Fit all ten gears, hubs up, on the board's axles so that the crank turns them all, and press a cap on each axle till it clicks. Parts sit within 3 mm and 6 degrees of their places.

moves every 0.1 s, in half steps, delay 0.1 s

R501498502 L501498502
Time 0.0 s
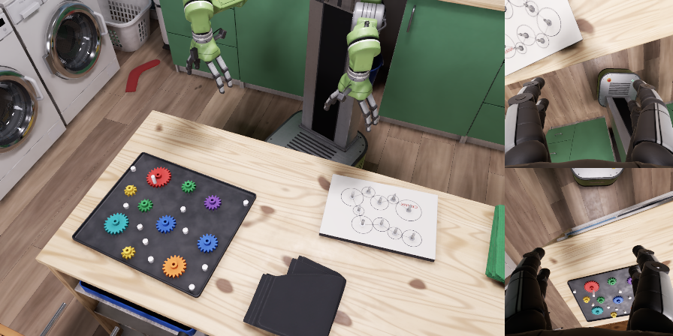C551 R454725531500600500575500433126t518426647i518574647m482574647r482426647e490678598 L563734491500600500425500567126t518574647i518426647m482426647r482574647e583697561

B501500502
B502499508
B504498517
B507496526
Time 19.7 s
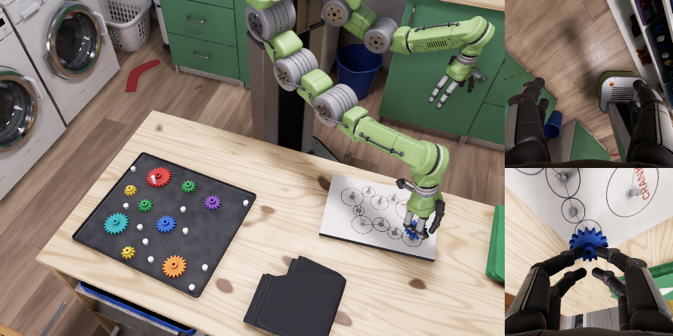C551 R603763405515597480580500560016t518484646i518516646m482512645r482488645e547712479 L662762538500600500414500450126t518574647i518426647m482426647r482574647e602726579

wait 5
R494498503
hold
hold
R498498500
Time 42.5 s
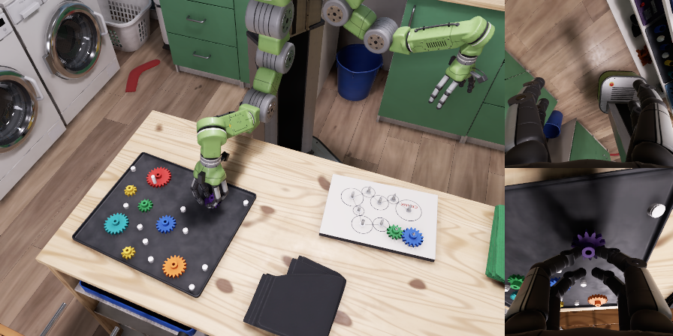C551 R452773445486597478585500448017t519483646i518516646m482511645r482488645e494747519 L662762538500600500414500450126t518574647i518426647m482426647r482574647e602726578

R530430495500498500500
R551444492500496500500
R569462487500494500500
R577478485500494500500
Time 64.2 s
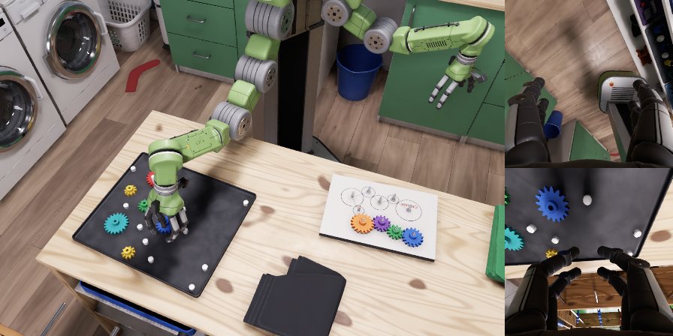C551 R422758408484595474585500448026t519479647i518521647m482521647r482479646e470729485 L662762538500600500414500450126t518574647i518426647m482426647r482574647e602726578

R392512496496520503500
R402524496496518503500
R429536498496514503500
R455540499498510502500
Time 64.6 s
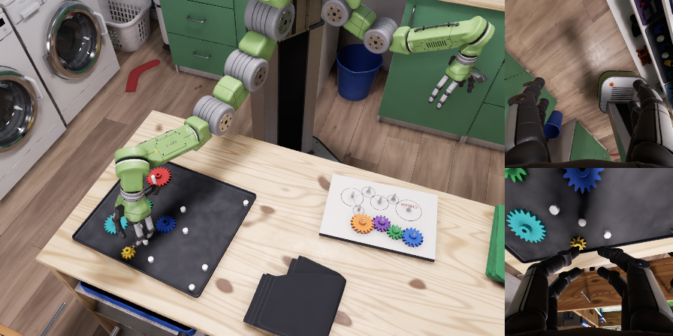C551 R400761407480595476577500436026t519479647i518521647m482521647r482479646e459719481 L662762538500600500414500450126t518574647i518426647m482426647r482574647e602726578

R480536501
R494522501
R502512500
hold
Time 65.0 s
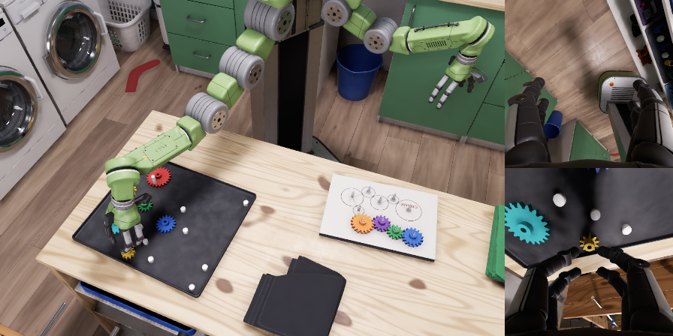C551 R393769407479595477574500433026t519479647i518521647m482521647r482479646e456716481 L662762538500600500414500450126t518574647i518426647m482426647r482574647e602726578

hold
hold
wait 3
R503496504
hold
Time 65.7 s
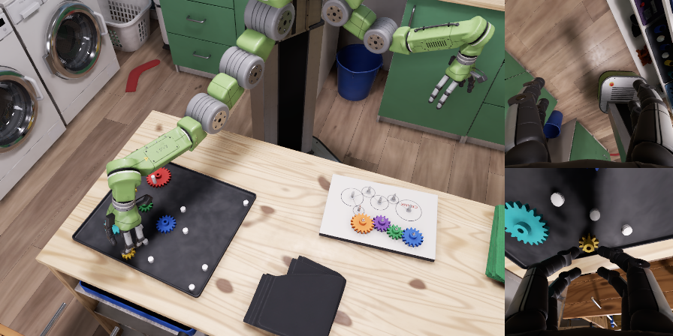C551 R393769407478595476574500433026t519479647i518521647m482521647r482479646e456717481 L662762538500600500414500450126t518574647i518426647m482426647r482574647e602726578

hold
hold
R490512489
R481526481
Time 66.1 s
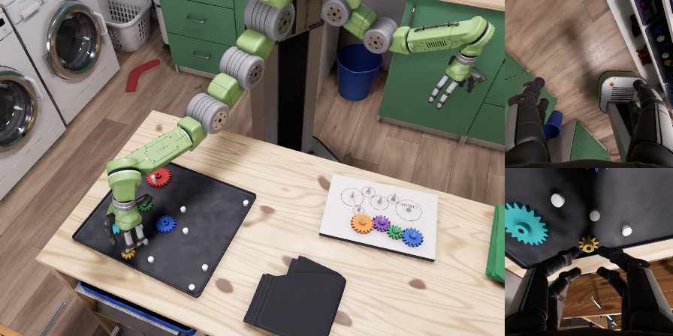C551 R393769407478595476574500433026t519479647i518521647m482521647r482479646e457717481 L662762538500600500414500450126t518574647i518426647m482426647r482574647e602726578

R483530483
R493528493t500504500i500497500m500497500r500502500
R498522500t500506500i500495500m500495500r500505500
R500516502i500495500m500495500
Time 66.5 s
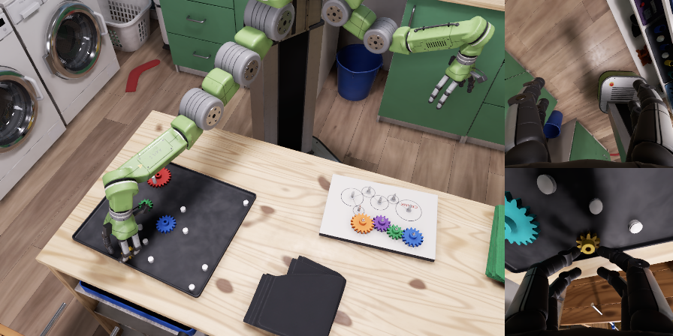C551 R390776403479595477574500433022t519481647i518519647m482520647r482480646e453709477 L662762538500600500414500450126t518574647i518426647m482426647r482574647e602726578

R500506502t500502499i500497499m500498499r500502499
Rt500505498i500493498m500494498r500505498
hold
hold
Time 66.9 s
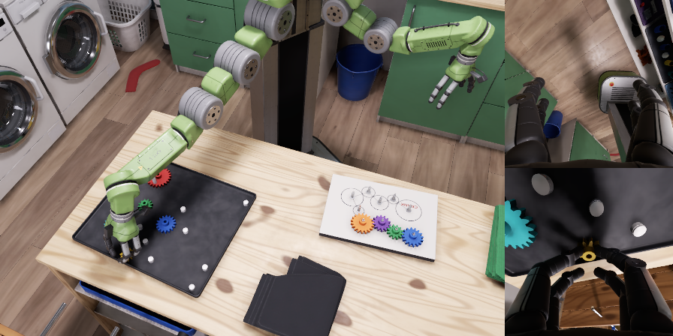C551 R390778403478595476574500433015t519485646i518516646m482514645r482486645e453708477 L662762538500600500414500450126t518574647i518426647m482426647r482574647e602726578

Rr500502500
hold
R501494504
R501486504
R501470504
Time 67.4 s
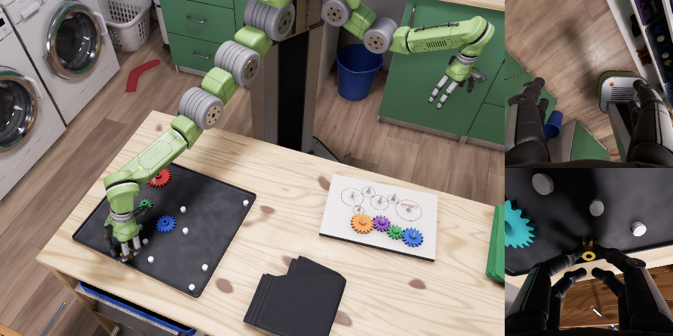C551 R390777403478595476574500433014t519485646i518515646m482511645r482488645e453708477 L662762538500600500414500450126t518574647i518426647m482426647r482574647e602726578

R505454503
R511434504498496500500t500502500m500499500
R525428504500492500500i500499500r500501500
R544436507500486500500t500501502i500498502m500499502r500501502
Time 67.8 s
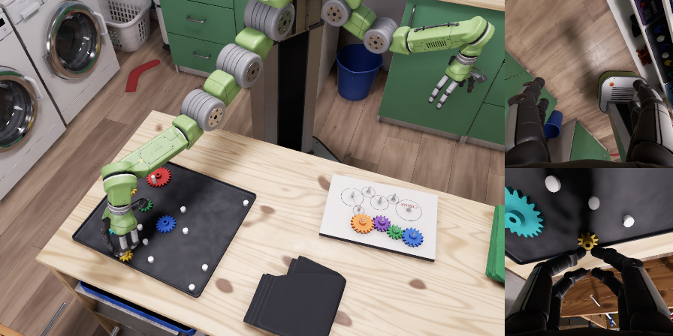C551 R391767404478594475575500434005t519489645i518511645m482511645r482488645e454711478 L662762538500600500414500450126t518574647i518426647m482426647r482574647e602726578

R539464506500488500500t500502502m500499502
R519490507t500503501i500497501m500498501r500503501
Rt500506500i500494500m500495500r500505500
Rm500495500r500505500
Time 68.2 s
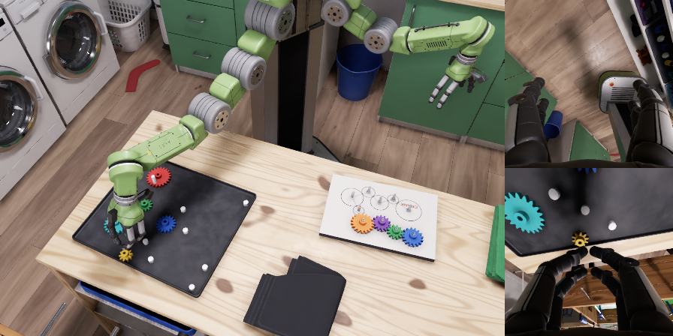C551 R397761404480594474579500439000t519492647i518508647m482510647r482490647e458716480 L662762538500600500414500450126t518574647i518426647m482426647r482574647e602726578

Rt500495500i500504500m500503500r500497500
R500496502498504500500t500489499i500510499m500510500r500490500
R498496502498510502500t500486499i500513499m500513500r500487500
R496498503496520503500m500510500
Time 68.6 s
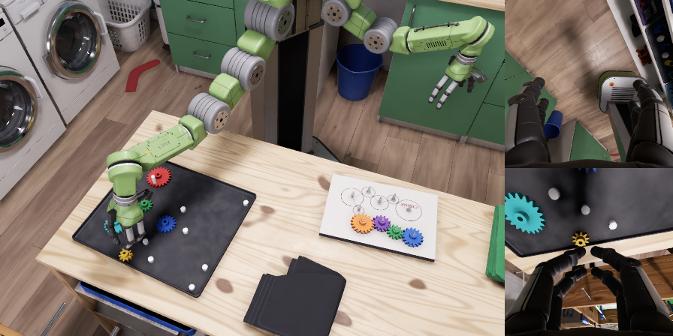C551 R397761404479594474578500437011t519486647i518513647m482513647r482487647e458716480 L662762538500600500414500450126t518574647i518426647m482426647r482574647e602726578

R494502503496526503500i500506500
R492508503497532505500t500499500
R490514504497534505500
R492524503497530505500
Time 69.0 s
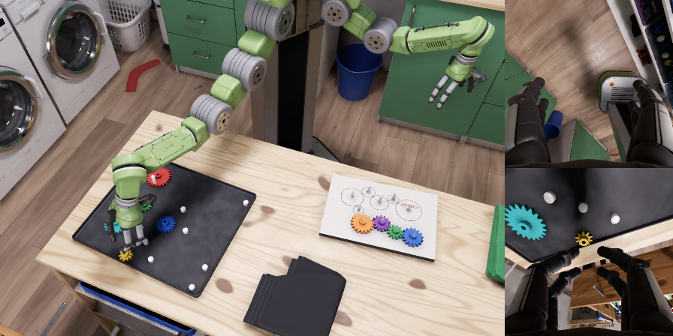C551 R395762404472593477564500424026t519479647i518521647m482521647r482479647e459717479 L662762538500600500414500450126t518574647i518426647m482426647r482574647e602726578

R494528503497522505500
R498526502
R500520502498504500500
hold
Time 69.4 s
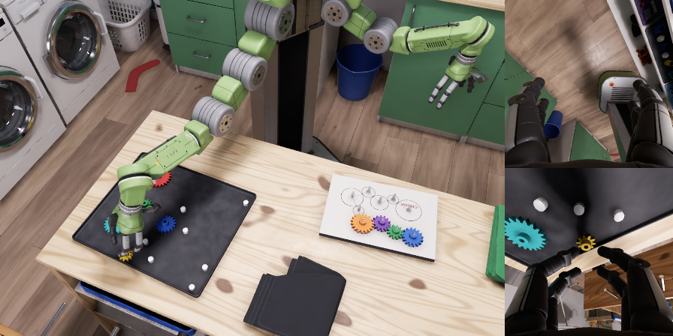C551 R394768404467592479554500416026t519479647i518521647m482521647r482479647e460718479 L662762538500600500414500450126t518574647i518426647m482426647r482574647e602726578

hold
hold
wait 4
R499498504
hold
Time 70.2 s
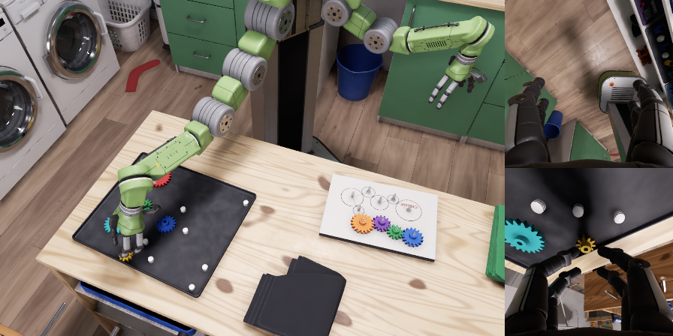C551 R394769404467592479554500416026t519479647i518521647m482521647r482479647e460719479 L662762538500600500414500450126t518574647i518426647m482426647r482574647e602726578

hold
hold
R490498500500498502500
R479502495500494502500
R472512492500492500500
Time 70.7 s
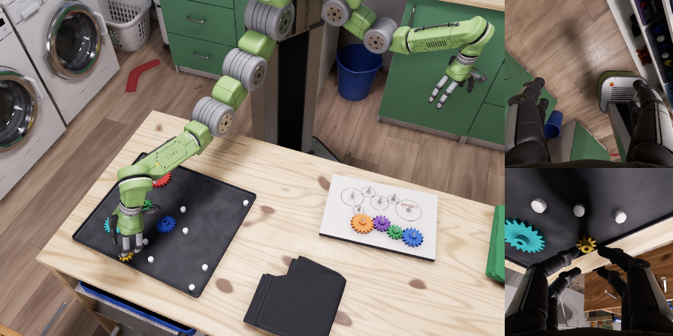C551 R393769404467592479554500416026t519479647i518521647m482521647r482479647e460718479 L662762538500600500414500450126t518574647i518426647m482426647r482574647e602726578

R472524492500492498500
R481528497
R494526501t500503500i500497500m500497500r500504500
R502522502t500505500i500495500m500495500r500506500
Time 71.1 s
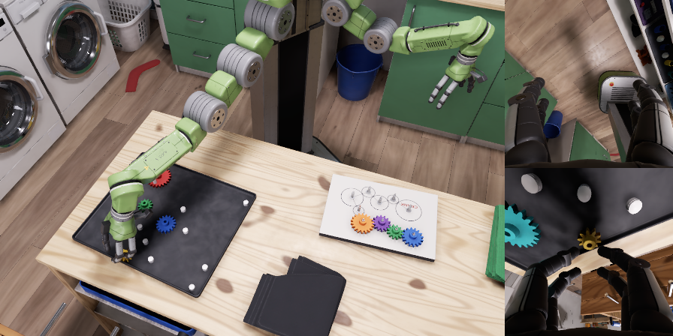C551 R388774402469592478558500419026t519479647i518521647m482521647r482479647e456711477 L662762538500600500414500450126t518574647i518426647m482426647r482574647e602726578

R502512502498498502500t500505500i500495500m500495500
R503506504t500503499i500495498m500496498r500505498
Rt500503499i500494498m500495498r500505498
Rt500504498r500505498
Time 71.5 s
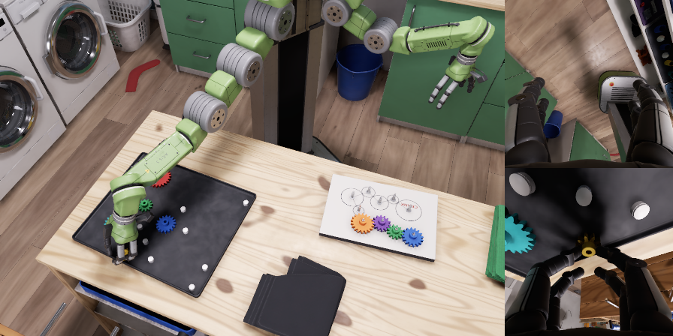C551 R388777402468592477559500419018t519483647i518517647m482516646r482485647e456711477 L662762538500600500414500450126t518574647i518426647m482426647r482574647e602726578

R500500502t500504499m500497500
hold
hold
R501494504
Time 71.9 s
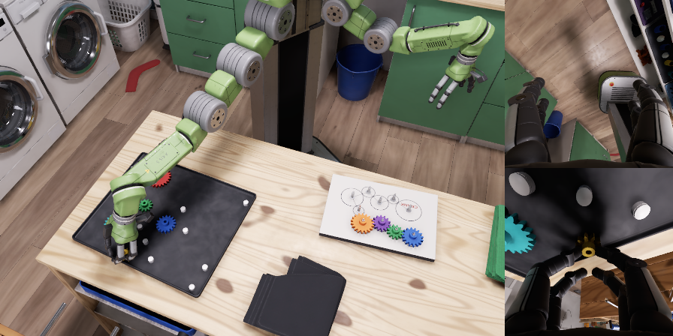C551 R388777402468592477559500419016t518484646i518516646m482512645r482489645e456711477 L662762538500600500414500450126t518574647i518426647m482426647r482574647e602726578

R501488504
R500472502
R502456502
R511436502500498500500
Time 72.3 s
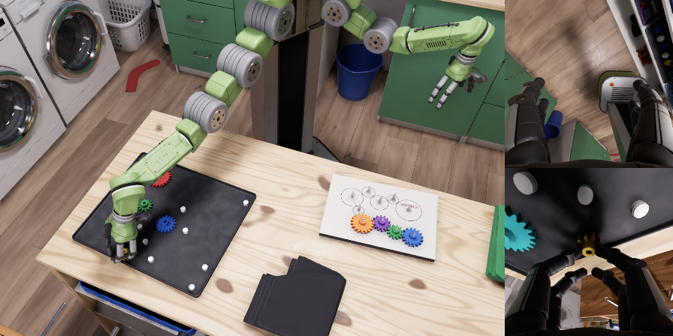C551 R388775402468592477559500419017t518484646i518516646m482511645r482490645e456712477 L662762538500600500414500450126t518574647i518426647m482426647r482574647e602726578

R521428507500494500500
R544436509500486500500
R565452512500478498500
R577470514502474498500
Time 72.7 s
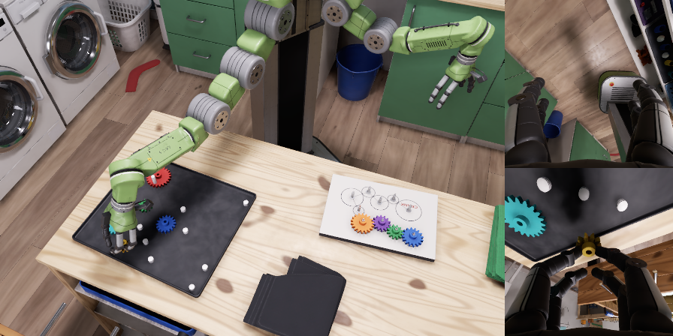C551 R392762403469592475562500422016t518484646i518516646m482511645r482490645e459716479 L662762538500600500414500450126t518574647i518426647m482426647r482574647e602726578

R581482513502472500500
R585492512500470500500
R585498514500470498500
R583498515502470498500
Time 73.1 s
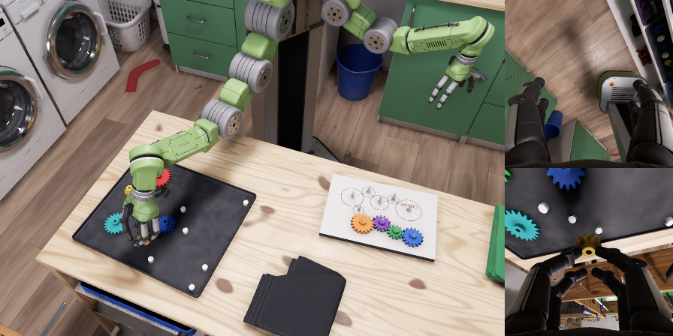C551 R409758405474592470576500436016t518484646i518516646m482511645r482490645e466726484 L662762538500600500414500450126t518574647i518426647m482426647r482574647e602726578

R583498515502470500500
R585498514502470500500
R585500514500470498500
R585500514500470498500
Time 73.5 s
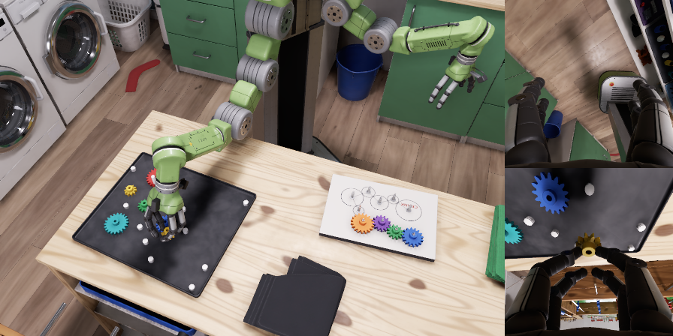C551 R426758408481592465588501453016t518484646i518516646m482511645r482490645e474733489 L662762538500600500414500450126t518574647i518426647m482426647r482574647e602726578

R583500515502470498500
R583500515502470500500
R583500515500472500500
R585500514500472498500
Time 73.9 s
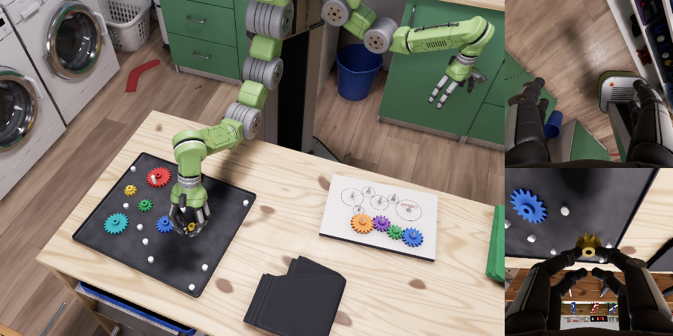C551 R443758410489592462596500472016t518484646i518516646m482511645r482490645e481738493 L662762538500600500414500450126t518574647i518426647m482426647r482574647e602726578

R585498514502470498500
R583498515502470500500
R583498515500470500500
R583500515500470498500
